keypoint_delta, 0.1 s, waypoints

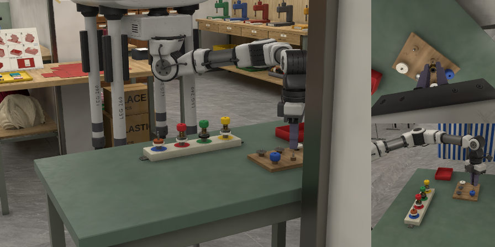R 287 439 1347, 1 100 -1, -28 -1 -96, 15. Base. Camera 500, -1 27 96, 100 3 0

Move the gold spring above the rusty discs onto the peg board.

R502510500497500495500499506 B500500500
